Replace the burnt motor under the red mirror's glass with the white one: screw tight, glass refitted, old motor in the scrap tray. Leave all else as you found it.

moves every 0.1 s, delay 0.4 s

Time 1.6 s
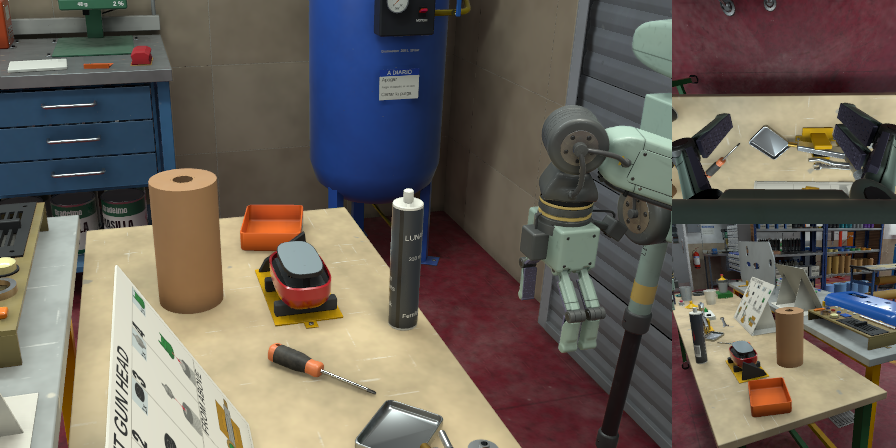C523 R569623465500600500525500403120e654591464

hold
B504499500
B513497500
B527494500
B541491500
B552488500
B560486500
B564485500
B562486500
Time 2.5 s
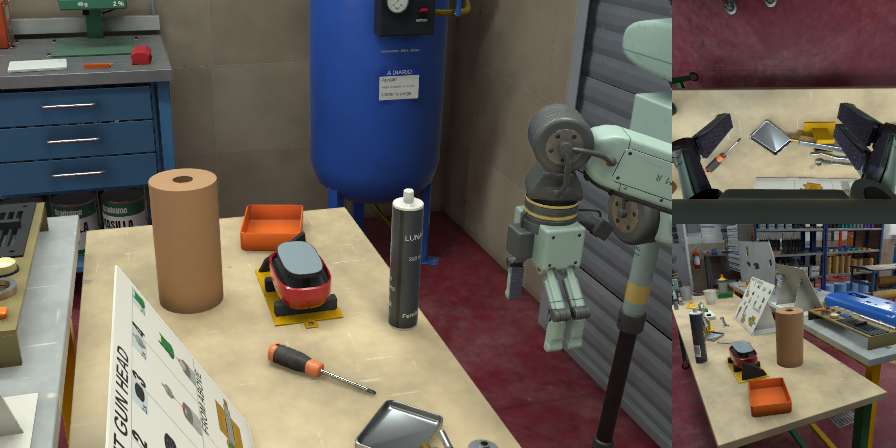C523 R562622465500600500525500403120e649591464

B560486500
B555488500
B544490500
B533492500
B519495500
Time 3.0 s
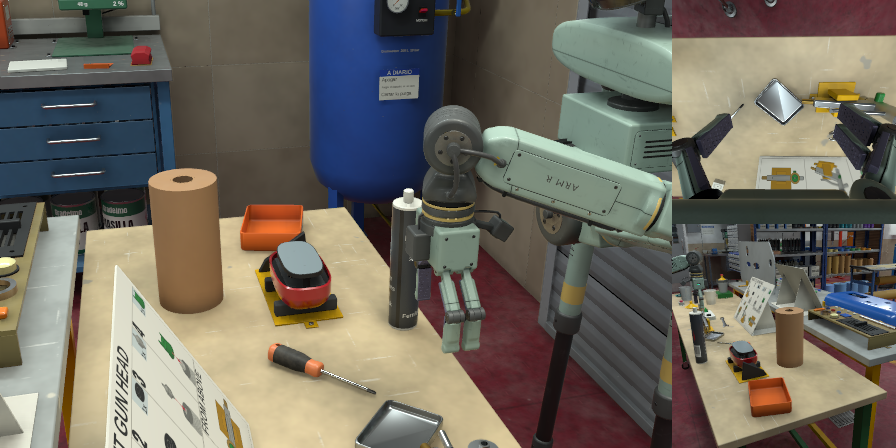C523 R530622465500600500525500403120e619591463

hold
hold
hold
hold
hold
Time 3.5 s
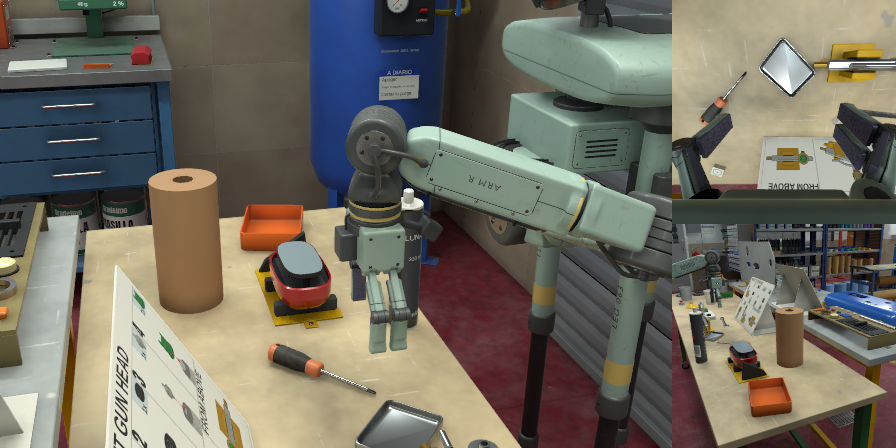C523 R511623464500600500525500403120e597591463

hold
hold
R498501505500498500480
R496502511500495500500
R493503522500490500500
R490505531500486500500
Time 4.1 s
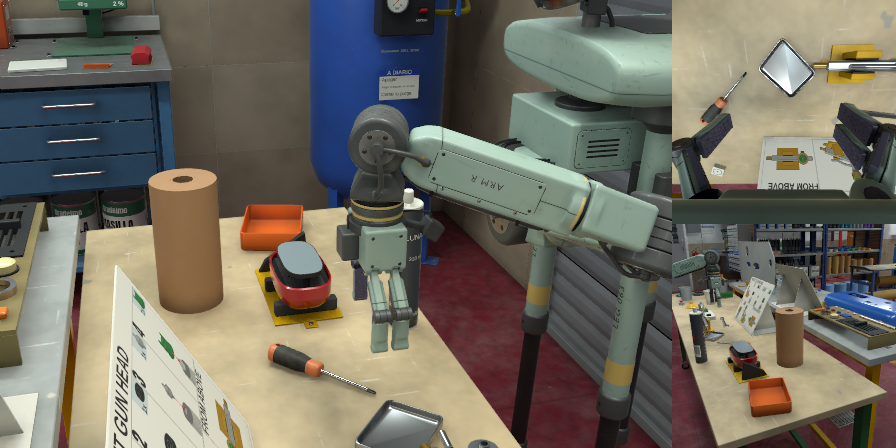C523 R512622464500600500525500403120e597591463

R488506538500483500500
R487507541500481500500
R486507543501480500500e484483504
R486506543501480500500e483481505
R486506544500480500500
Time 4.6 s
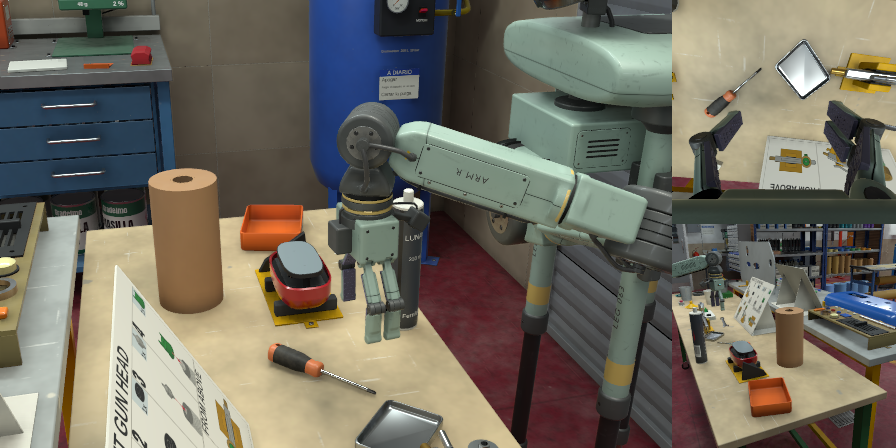C523 R508624474500600500539500408100e595589463

R486507544500480500500e475491502
R486507542501480501500e472500499
R486507543501480501500e467505498
R486506542501480500500e465503500
R486507543501480500500e462505501
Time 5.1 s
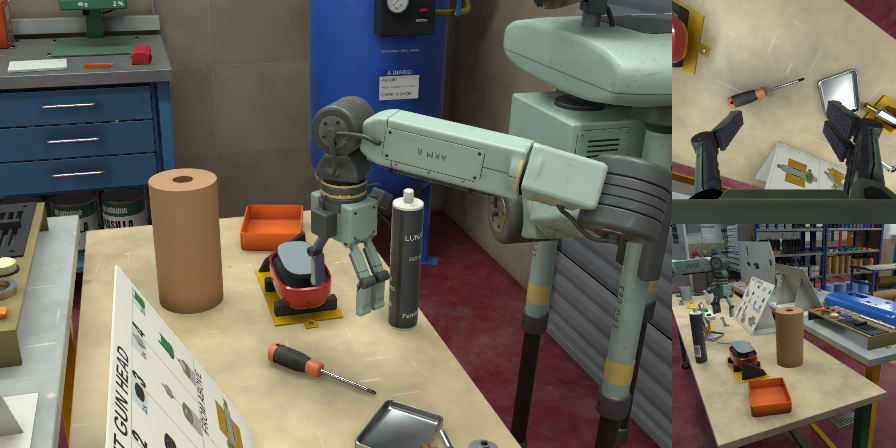C523 R502628496501600499569499427100e586580465

R486507542500480500500e461503504
R486507542500481500500e460505505
R486506543500480501500e458504508
R486506542501480501500e459506510
R487507542501480500500e458505513
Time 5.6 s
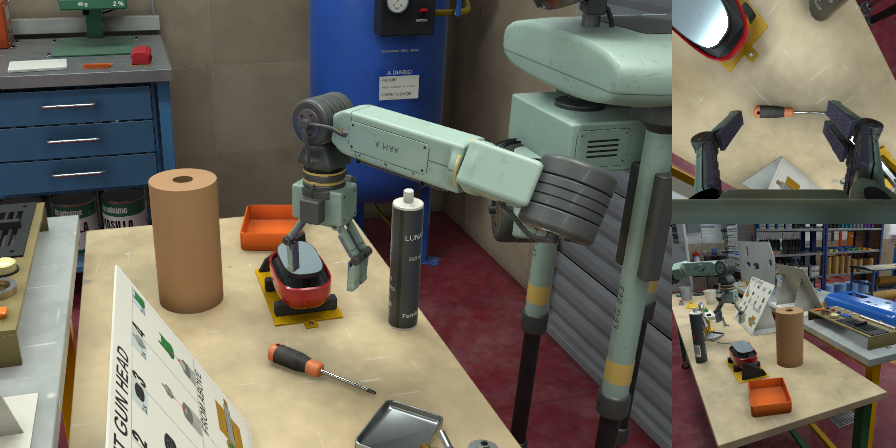C523 R495631518500600500590500456100e569580466

R486507542501481500500e457508515
R486507543500481500500e457506518
R486507542500481501500e461502521
R488506537500482501500e465506520
R490504531500485501500e470508517
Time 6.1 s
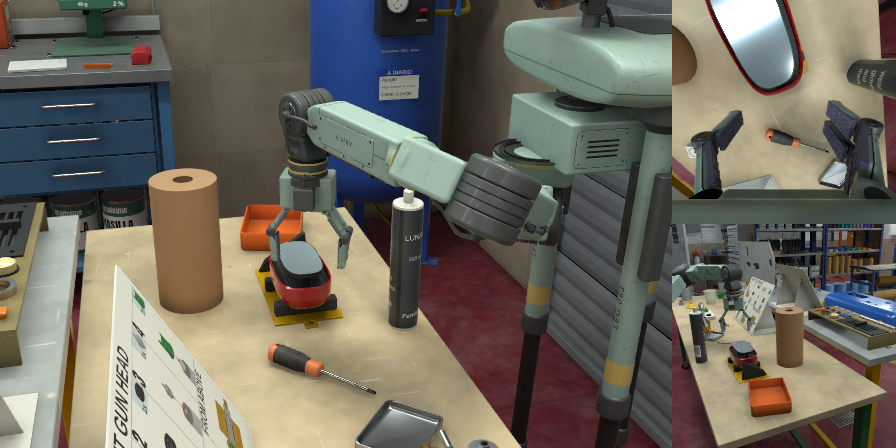C523 R488635540501600500599499490100e548582471

R492504524501488500500
R495503517501492500500
R497501509
R498500504500498500500
R499500502
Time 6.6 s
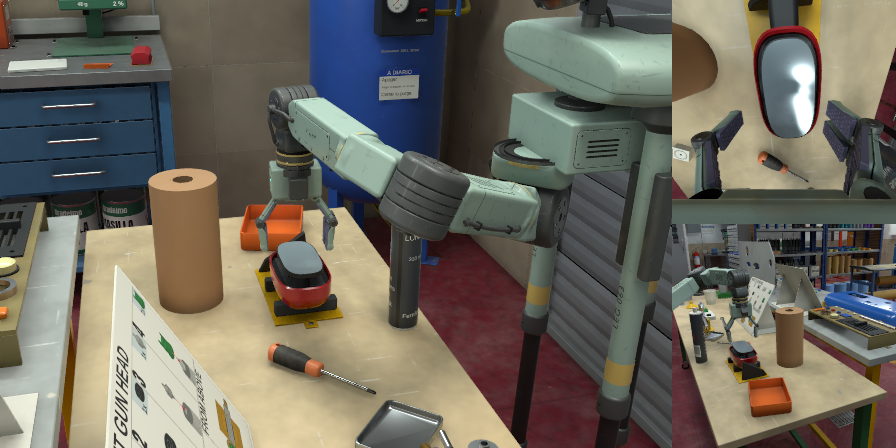C523 R481638559500600499598500520100e528585481

hold
R500500501
hold
hold
hold
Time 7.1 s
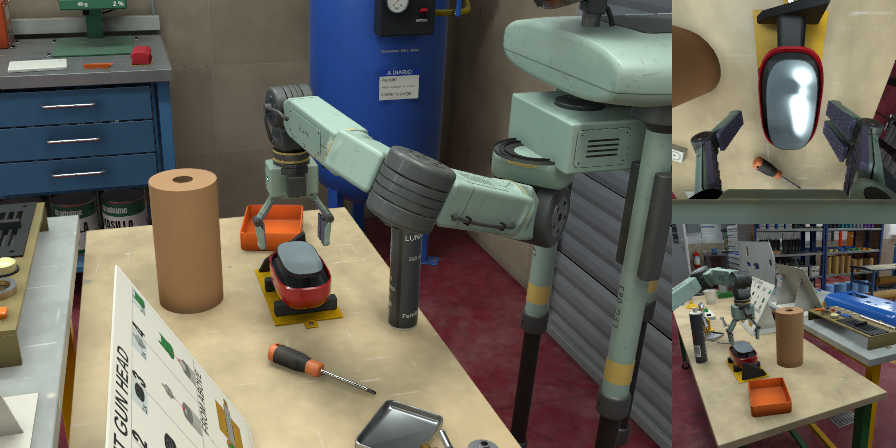C523 R480638563500600500597500526100e524584484

hold
R503507499500500500485
R505514499
R506517499
R505513499
R504509499
R502505499500500500474
hold
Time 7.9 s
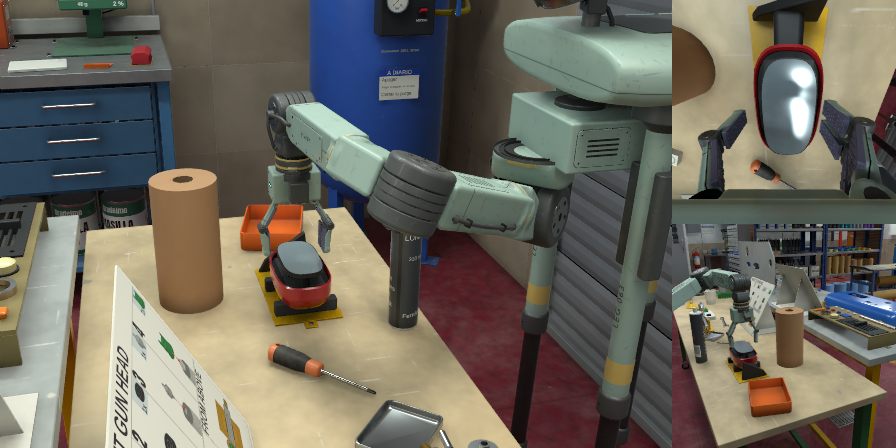C523 R481642563500600500597500526089e524585484

R500501500
R500501500
hold
hold
hold
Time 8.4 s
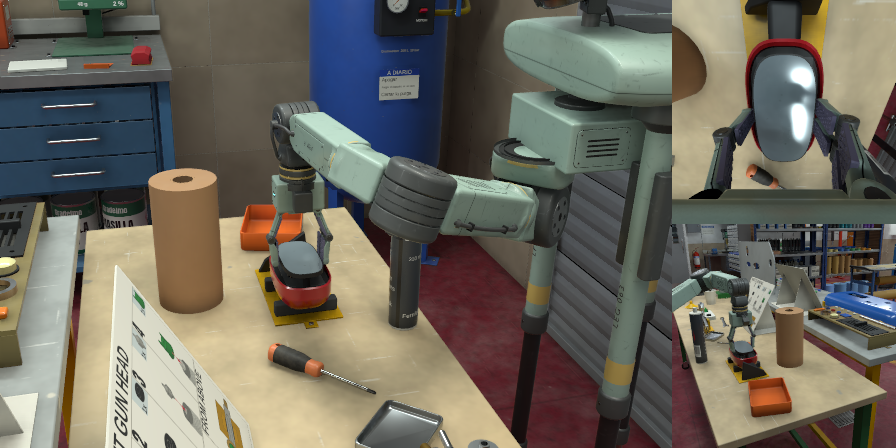C523 R483645563500600500597500526072e524587483

hold
R500500500
R500498500
R500497500
R500495500
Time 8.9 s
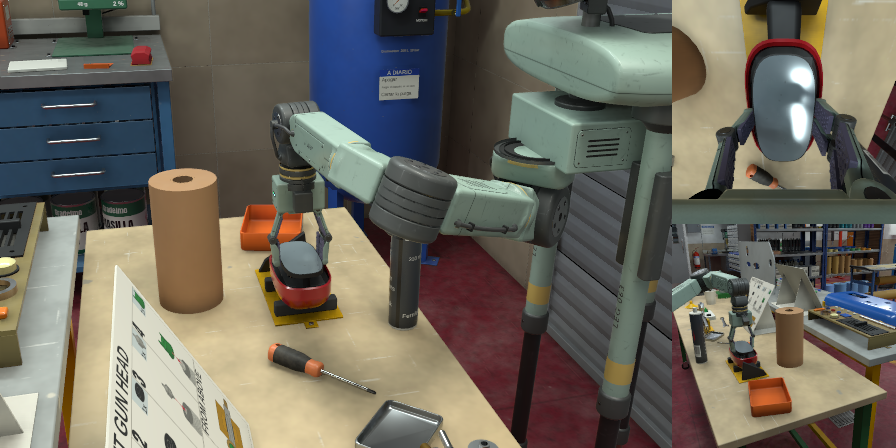C523 R483645563501600500597500526070e524587483

R500493500
R500490500
R500488500
R500486500
R500492500
R499495500
R500496500
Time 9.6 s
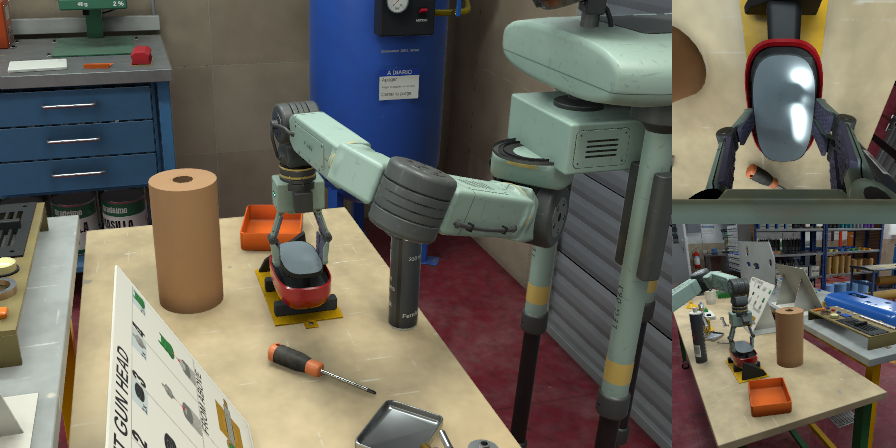C523 R483645563501600500597499526070e525587483

hold
hold
hold
hold
R497495496
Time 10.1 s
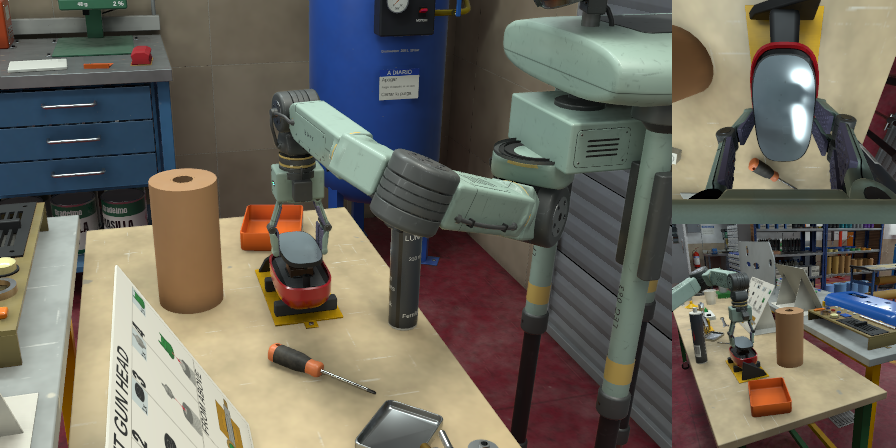C523 R483640563500600500597500526070e525585483

R493491489
R485492477
R478497467
R473503459
R472507457
R471510456
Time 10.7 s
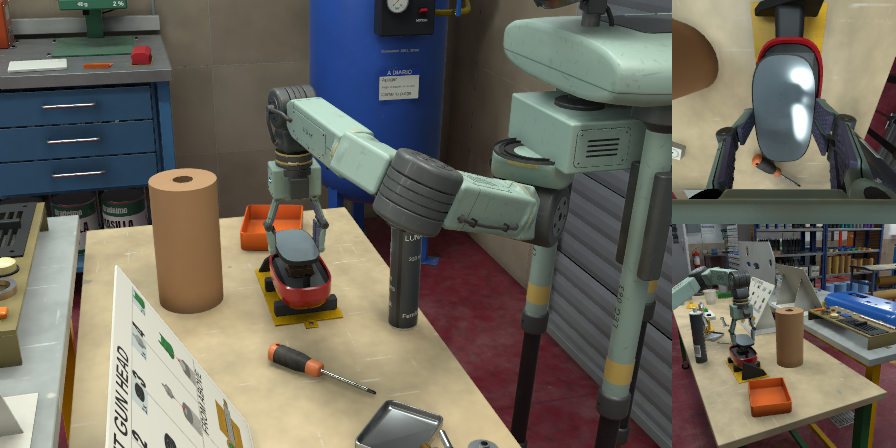C523 R481638560500600500597500526070e526584483

R470511456
R471513456
R471516457
R472520458
R474523462
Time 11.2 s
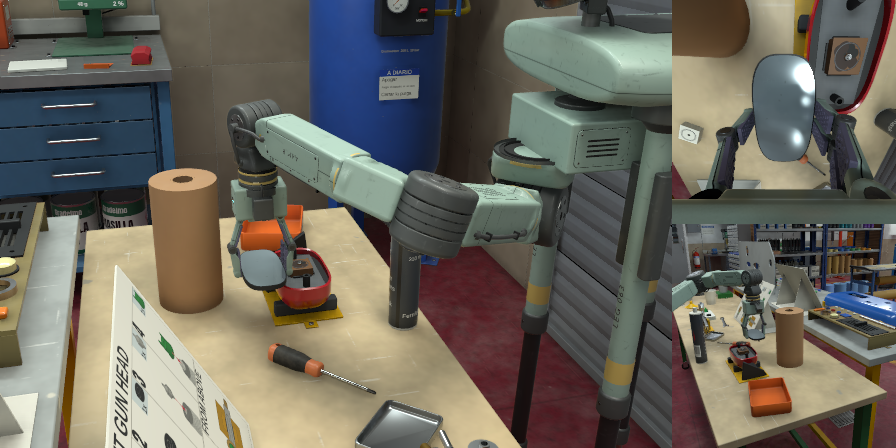C523 R467640539501600500597499526070e531590477

R480525470
R486527479
R492525489
R496521496
R499514500
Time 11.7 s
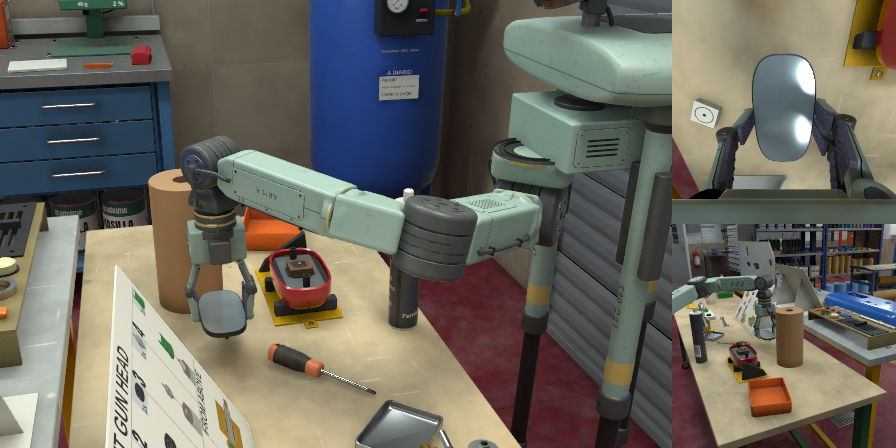C523 R453650518501600500597499526070e531597474

R500509501
R500504500
hold
hold
hold
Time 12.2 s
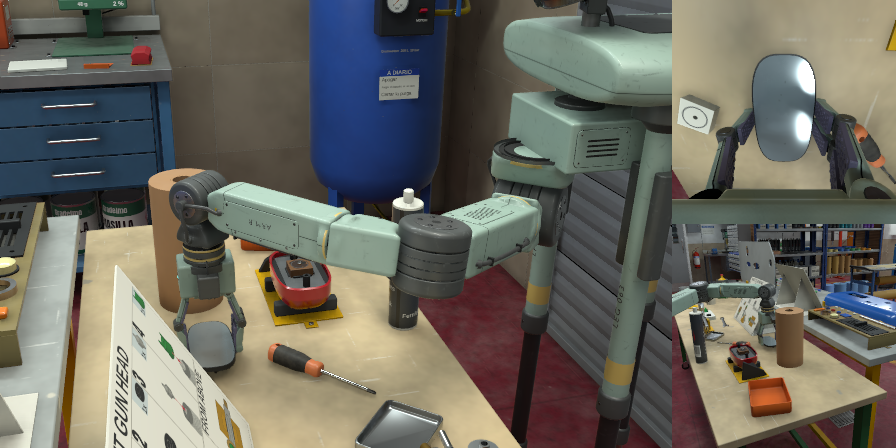C523 R450661514500600500597500526070e530603473

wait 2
R500502500
R500504500
R500506500
R500506500
R501506501
R500500500
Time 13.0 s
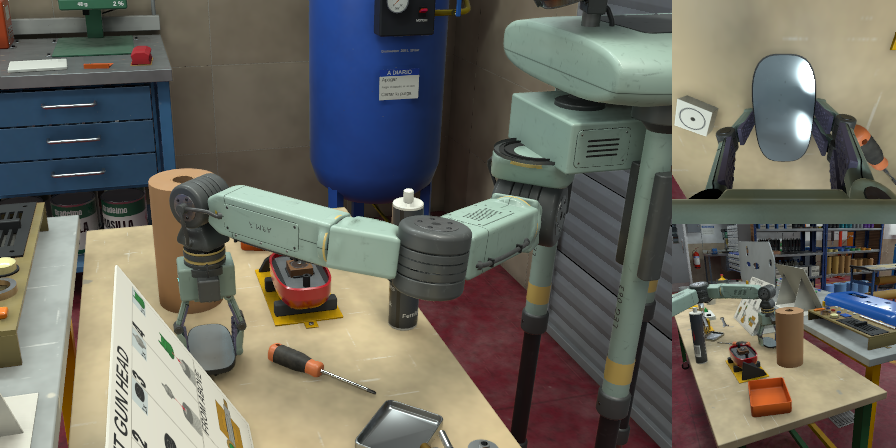C523 R450662513500600500597500526070e530603473

hold
R500500500
hold
hold
hold
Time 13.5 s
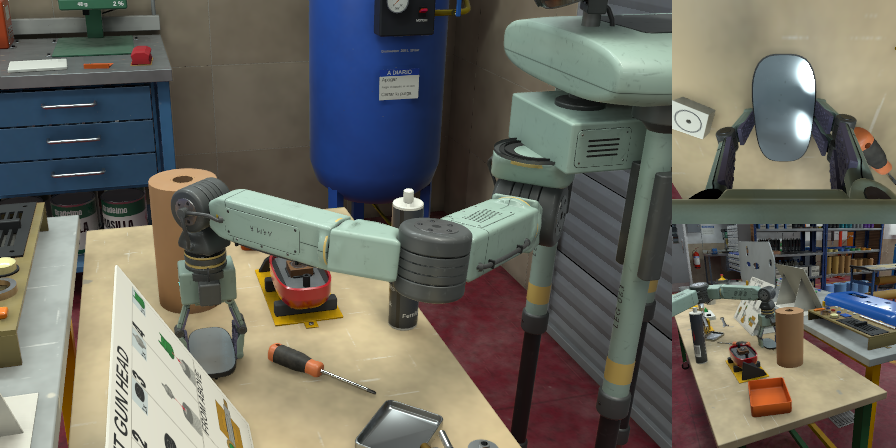C523 R450663513500600500597500526070e530604473

R500499500500500500512
hold
hold
hold
hold
hold
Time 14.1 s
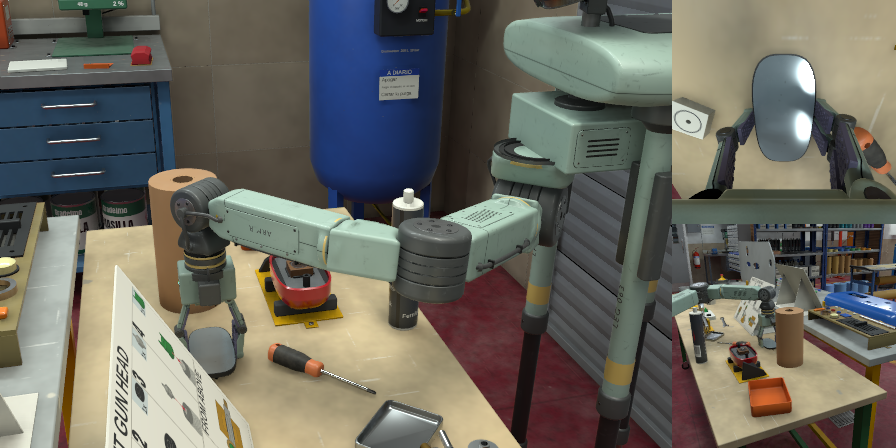C523 R450663514500600500597500526071e530604473

hold
hold
R500501500
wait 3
R500493500
R501486500500500500464
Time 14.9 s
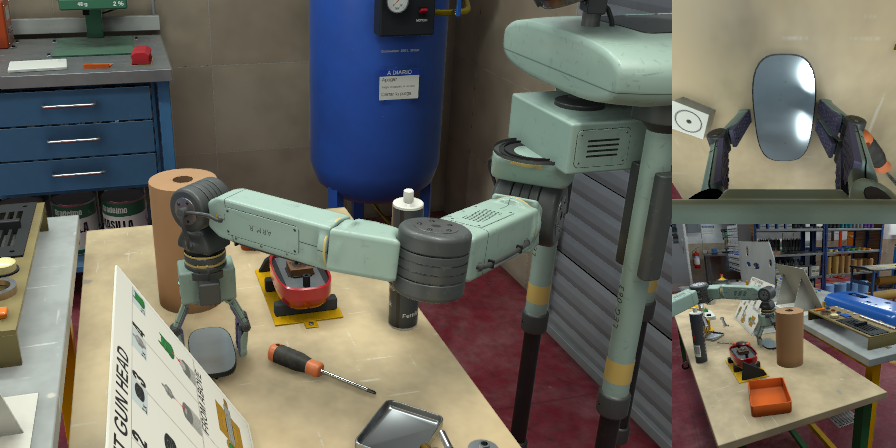C523 R450663514500600500597500526083e530604473

R503481500499497500500
R506482499499493498500
R513483498498488497500
R520485497497484495500
R525488497497483495500
R526490497497482494500
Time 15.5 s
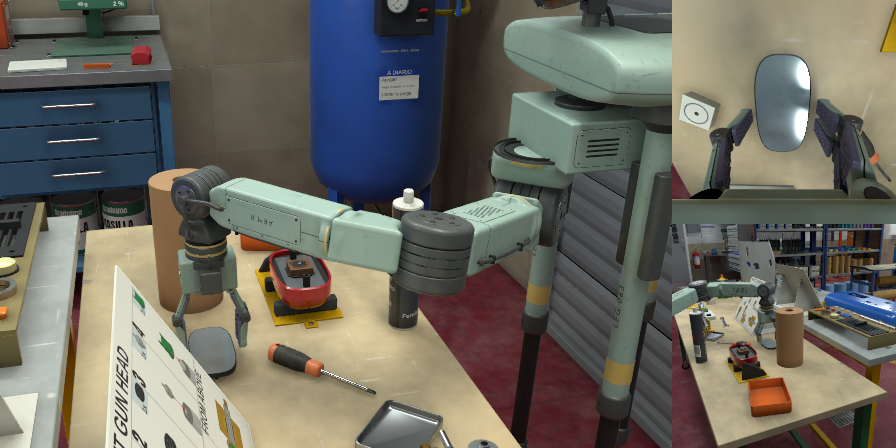C523 R451658514500600499596500528075e531602473

R527492496498482494500
R527493496498482494500
R528494497499483494500
R527495497499483494500
R526497497499483494500
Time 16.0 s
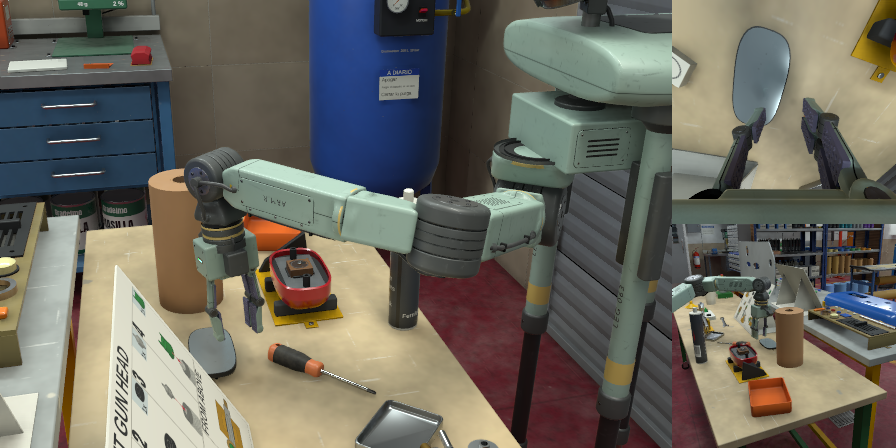C523 R462651512509599496584494554046e535595472

R524499497499484494500
R520504498500487495500
R514507499500490496500
R507508499500493498500
R502506500
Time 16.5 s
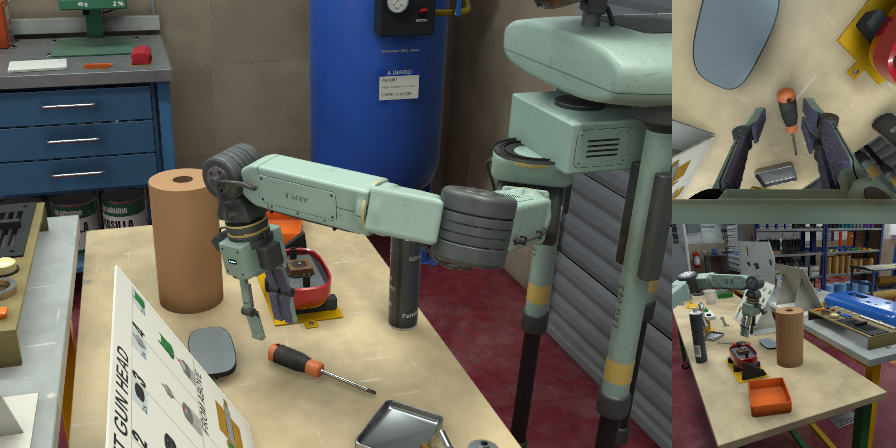C523 R475648510520598498562489577046e542591470

R500504500
R500503500500500499500
R500502500
hold
hold
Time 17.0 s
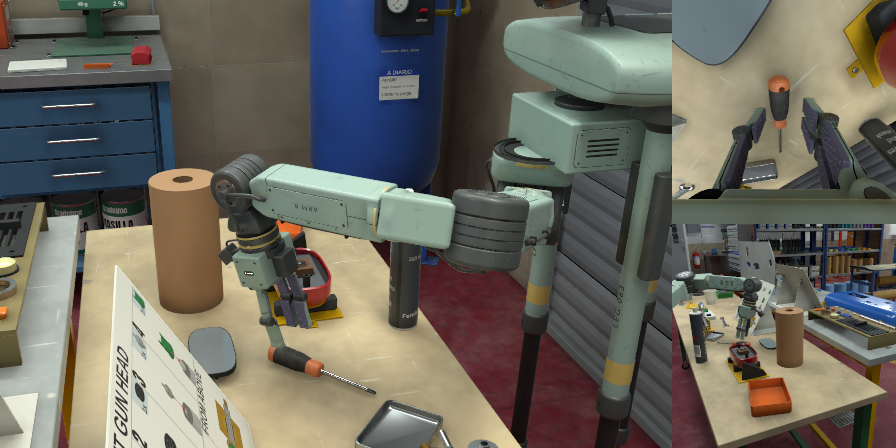C523 R480651510524597501551487585047e546591468

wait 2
R500510500
R500519499
R500522499
R499518499
R500513500
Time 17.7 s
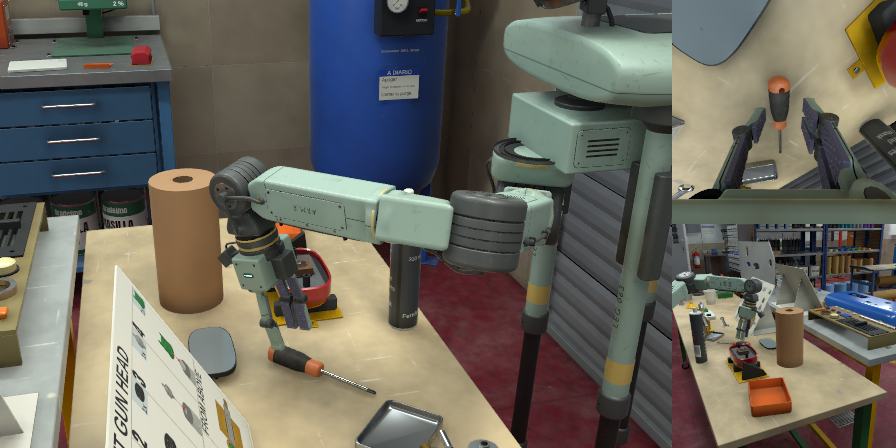C523 R480652510525597501551486585047e545591468

R500508499500500501460
R500504499500500500460
R500502500500500500460
R500501501500500500460
R500500500500500500465
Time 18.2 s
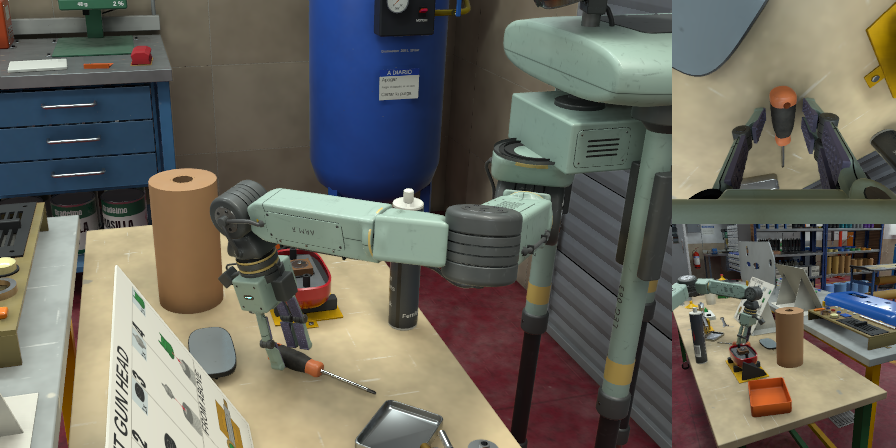C523 R480661509525597501551486585047e545596467

hold
hold
hold
R500493500
R500485500501501501500
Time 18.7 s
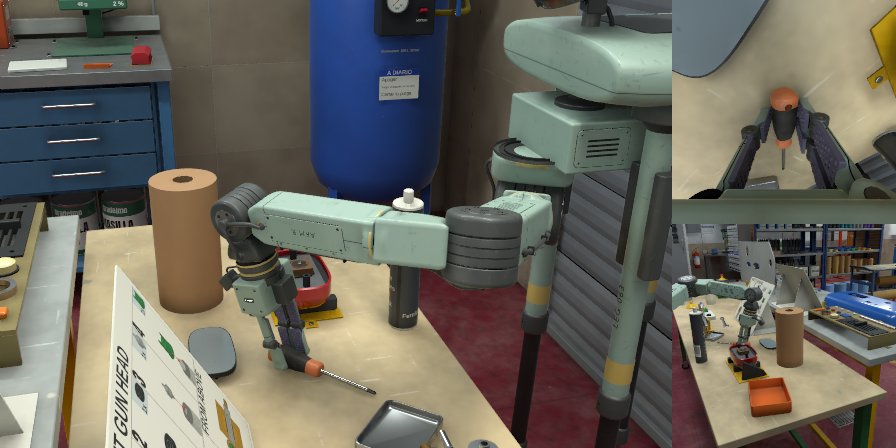C523 R480662509525597501551486585032e545596467

R500478501502504505500
R500476501505508508500
R499474502507511511500
R499472503509513512500
R499471505509513513500
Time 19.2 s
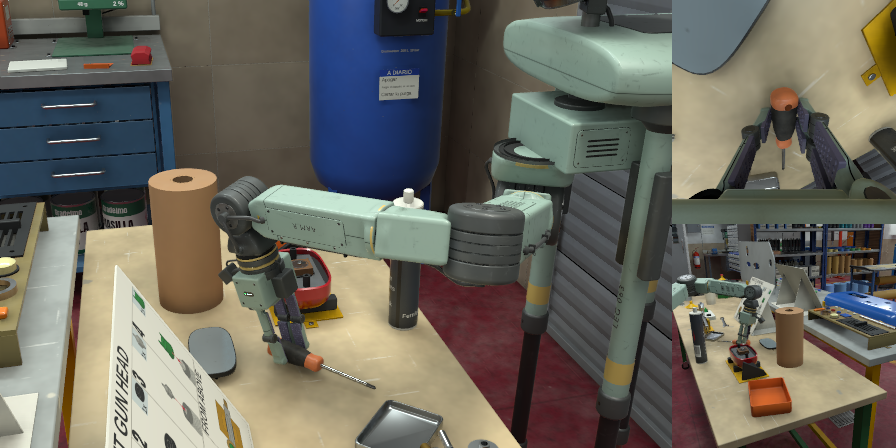C523 R480658509524597501552486584031e545595467

R499471506510513512500
R499471508511513511500
R500471509511513511500
R500472511511512511500
R500472513512512510500
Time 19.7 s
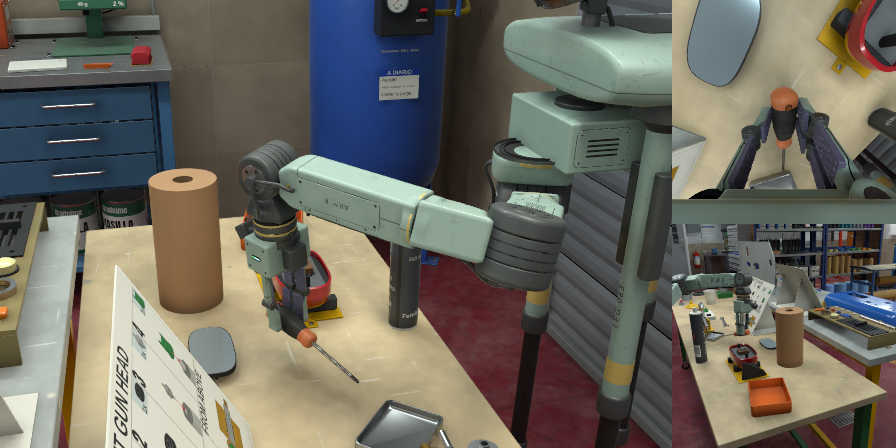C523 R480644511504599512571489570031e556594463

R500473516513513509500
R500474517514513509500
R500475519514513509500
R500477520514512507500
R500478523515513507500
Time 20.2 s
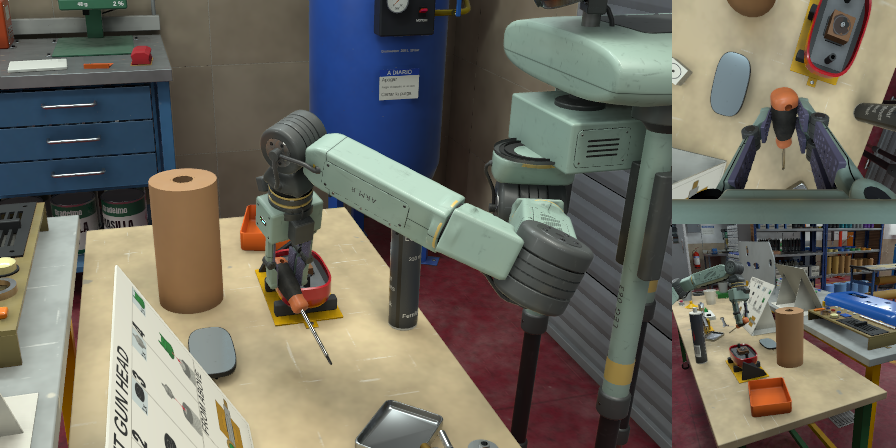C523 R480629517491594532586492550031e563600460

R501479524515513506500
R501480525515512506500
R501481527516512505500
R501482528517513504500
R501484528516513503500
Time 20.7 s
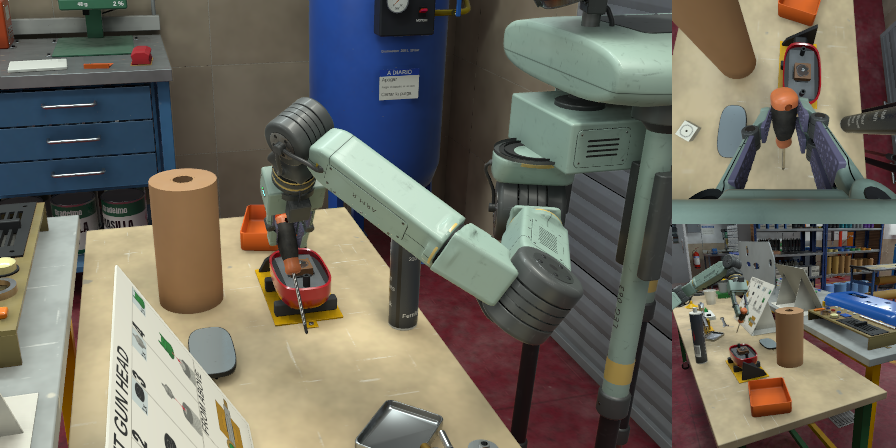C523 R480617527488581557596495527031e560610460

R502485528516512502500
R502485529516512501500
R502486529517512500500
R502488529517512500500
R502492529516512499500
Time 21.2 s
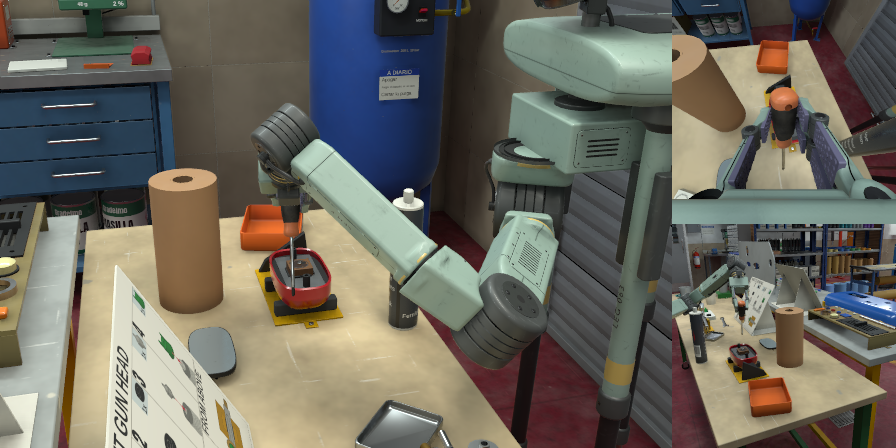C523 R481608539497564577600498506031e551620462

R502496527515511499500
R501504519512509498500
R501510511509506498500
R500510504505503499500
R500507501
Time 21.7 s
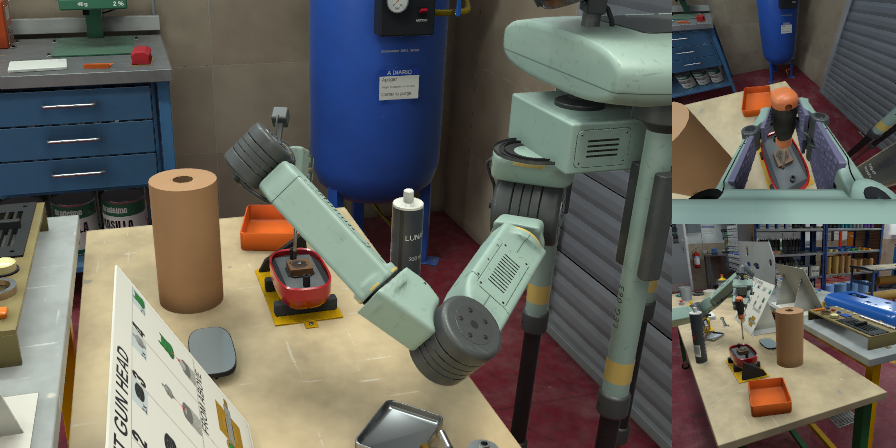C523 R482602556517537591598499482031e539632468

R500503500
R500502500
R500501500
hold
hold
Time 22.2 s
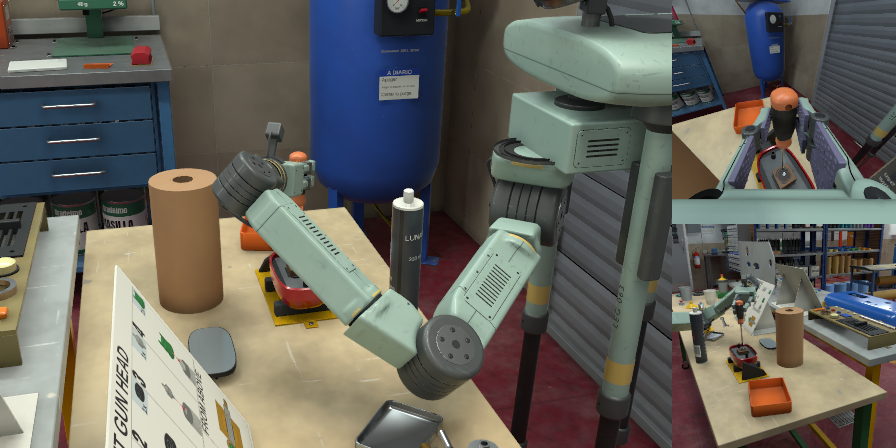C523 R482605560525526593597500475031e535641473

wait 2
Re504491495
Re509479489
Re513470485
Re513467486
Re514465487
Re514464489
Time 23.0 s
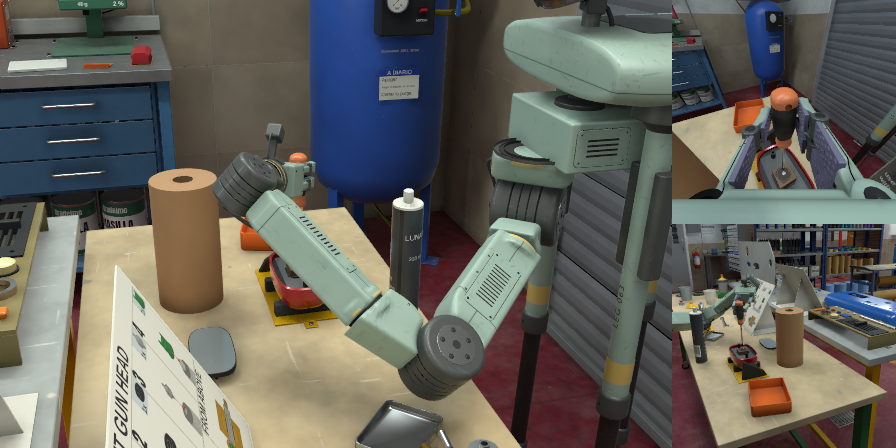C523 R482606560524526593597500475031e536640472

Re510471493
hold
hold
hold
hold
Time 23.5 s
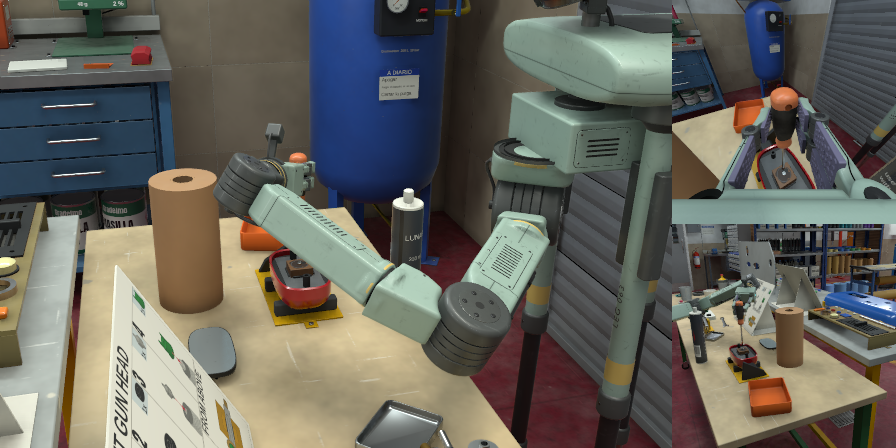C523 R482606560524526593597500475031e542624466

hold
R500502499
R501503498
R501503497
R501503497
R500504499
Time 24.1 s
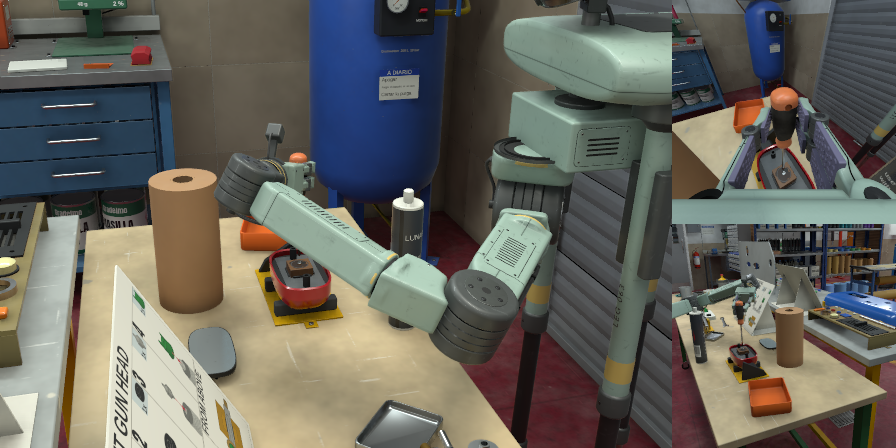C523 R482606560524526593597500475031e543620465

R500505501
R500505502
R500505501
R500505501
R501505501
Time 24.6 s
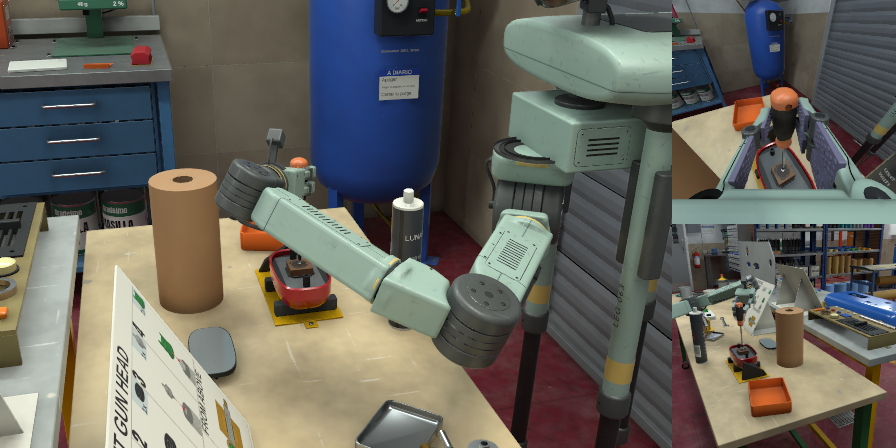C523 R483608559524526593597500475031e544622465

R500499500
hold
hold
hold
R500499500
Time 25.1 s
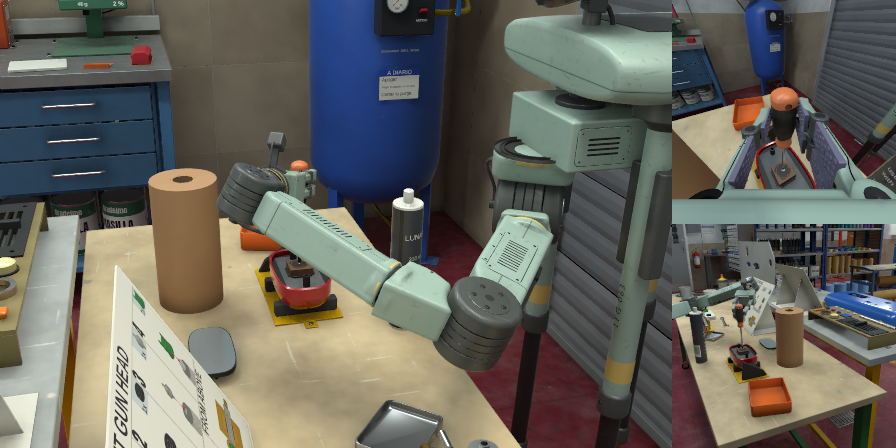C523 R483609559524526593597501475031e545623465

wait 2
R500502500500499500500
R500503500500495500500
R501502499501488500500
R502502500500483500500
R502501500500482500500
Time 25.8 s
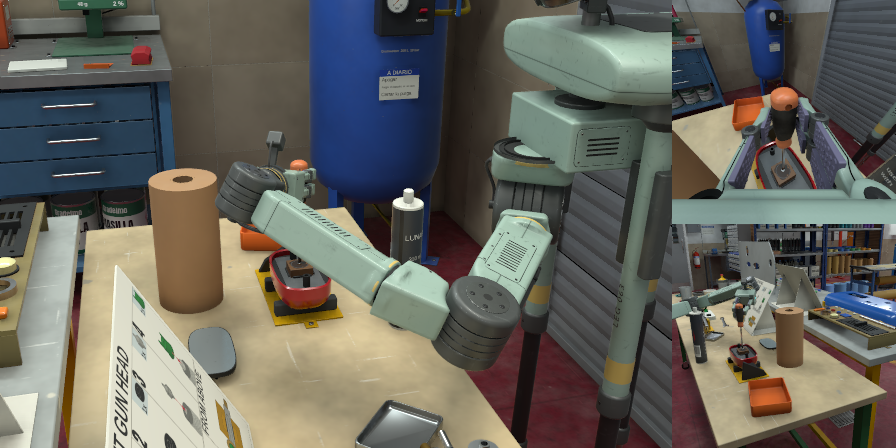C523 R483609559524526593597500475031e544623465

R502501500499483500500
R502501500500482500500e537492492
R502501500500482500500
R502501500499482500500
R502501500499482499500
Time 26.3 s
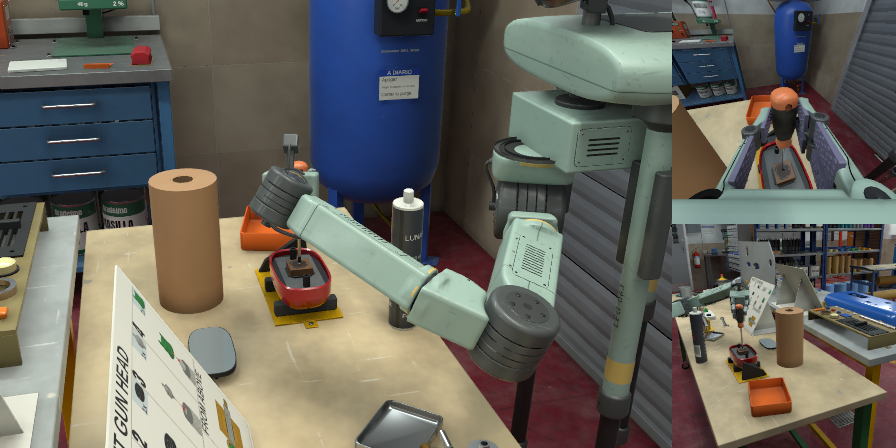C523 R483609559502526597600500498031e556624461

R502501501499482499500
R502501501499483499500
R502501501499483499500
R502501501499483499500
R501500501499482499500
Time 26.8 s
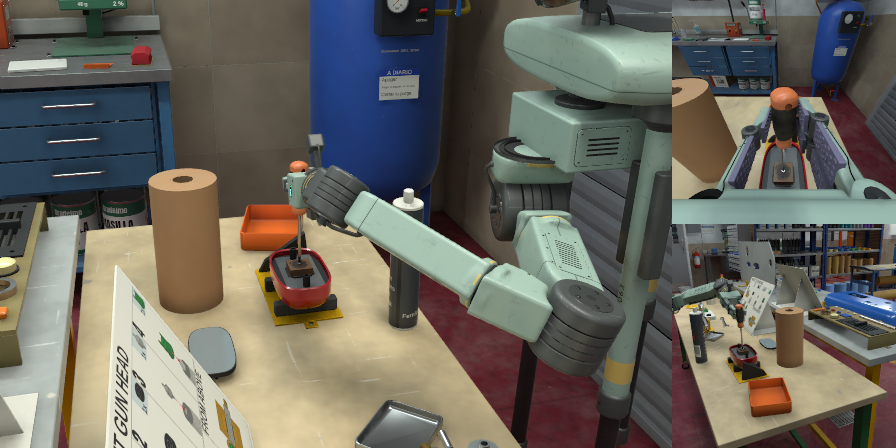C523 R484609560474525593596500527031e574620457

R501501500499486498500
R501501500499493499500
hold
hold
hold
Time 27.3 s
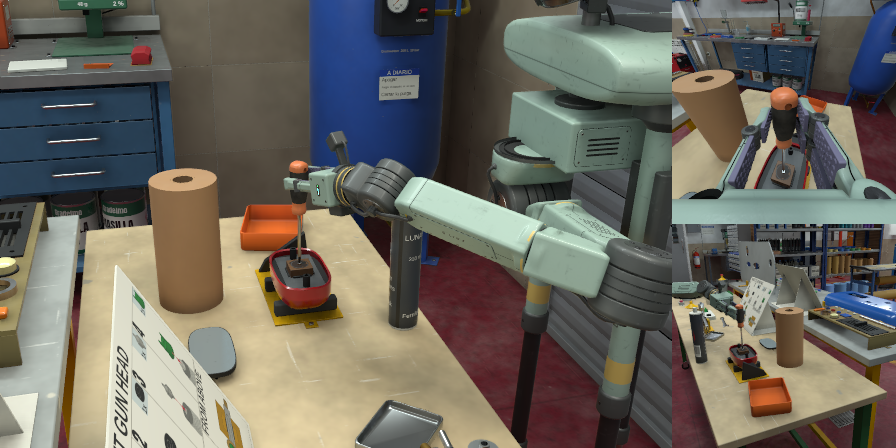C523 R485609560446525581583500555031e591605459

R500497500
R500493500499500498500
R501488499498500498500
R500486498497499498500
R498486489493499495500
R497490480489498491500
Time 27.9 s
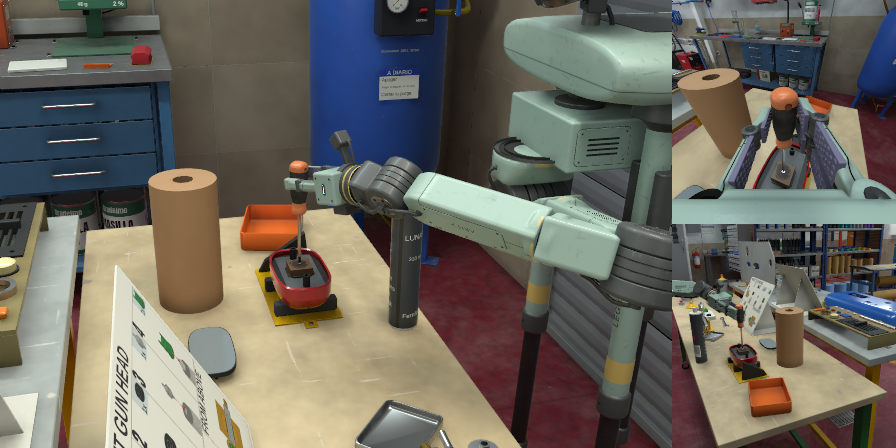C523 R485609560441525577579500561031e594599460

R497499472487498488500
R497510470487497487500
R496518469487497486500e497478509
R496521470486497486500e491485504
R496523471486497486500e485493500
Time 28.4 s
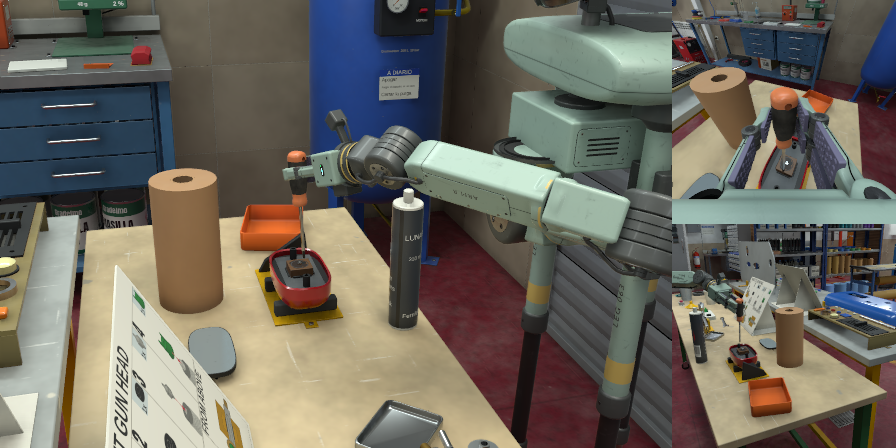C523 R485603556442537573578500562031e596588463

R496523471486497486500e481497498
R497524472487496486500e478500497
R497524472487496485500e476502496
R497524473488496485500e473504496
R497525474488497485500e471508495
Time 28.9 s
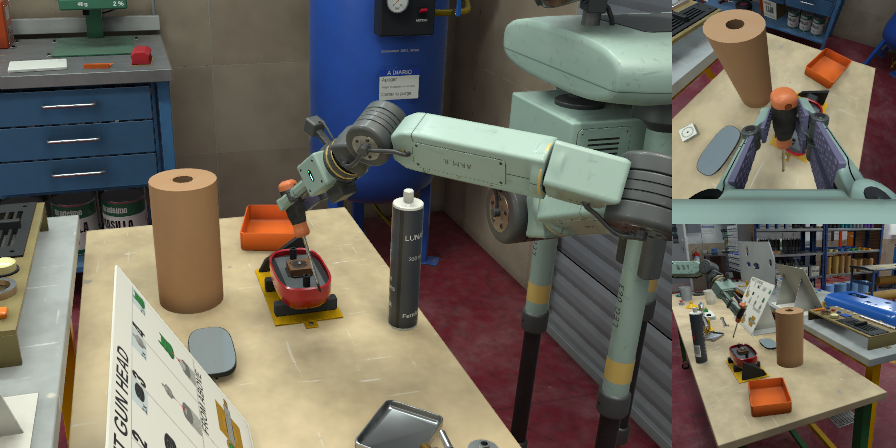C523 R483611541452566558575497566031e594579466

R498527475488497484500e469510495
R498527476488496484500e467512496
R498528478488496484500e467509498
R498529479489496484500e469502502
R498530481489496484500e468504503
